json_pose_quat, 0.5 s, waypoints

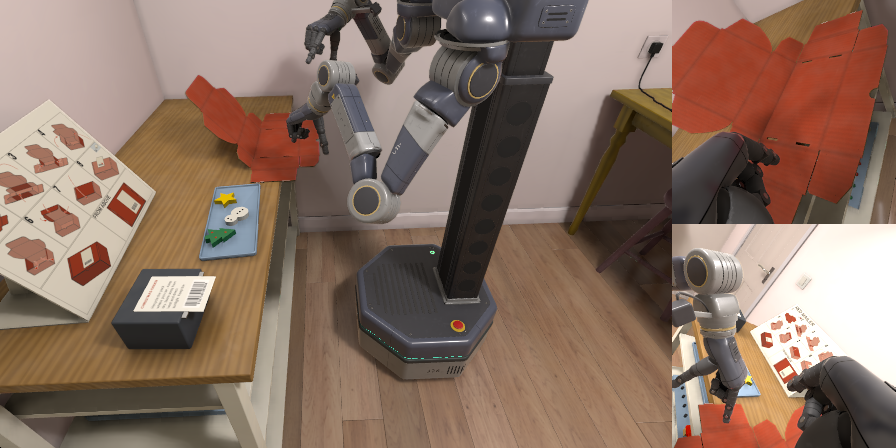R 357 -174 1015, 25 32 -91, 57 72 40, 70, tips 15 -12 123, 15 102 125, 6 44 75, -10 40 67, -21 39 60. L 397 -14 845, 0 0 -100, -76 65 0, 72, tips 15 12 123, 15 -106 124, 6 -44 75, -10 -40 66, -21 -39 60. Base. Camera 344 917 1310, -1 -78 -63, -100 3 -2
{"right": {"position": [0.357, -0.174, 1.015], "rotation": [0.068, 0.320, 0.925, 0.195], "gripper": 0.070, "thumb": [0.015, -0.012, 0.123], "index": [0.015, 0.102, 0.125], "middle": [0.006, 0.044, 0.075], "ring": [-0.010, 0.040, 0.067], "little": [-0.021, 0.039, 0.060]}, "left": {"position": [0.397, -0.014, 0.845], "rotation": [0.001, 0.419, -0.908, 0.000], "gripper": 0.072, "thumb": [0.015, 0.012, 0.123], "index": [0.015, -0.106, 0.124], "middle": [0.006, -0.044, 0.075], "ring": [-0.010, -0.040, 0.066], "little": [-0.021, -0.039, 0.060]}, "base": [0.000, 0.000, 0.000]}

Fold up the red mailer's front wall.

{"right": {"position": [0.379, -0.183, 0.988], "rotation": [0.058, 0.293, 0.939, 0.170], "gripper": 0.071, "thumb": [0.015, -0.012, 0.122], "index": [0.015, 0.106, 0.123], "ring": [-0.010, 0.040, 0.066]}, "left": {"position": [0.394, -0.038, 0.837], "rotation": [-0.022, 0.457, -0.889, 0.027], "gripper": 0.051, "thumb": [0.015, -0.004, 0.123], "index": [0.015, -0.093, 0.125]}}
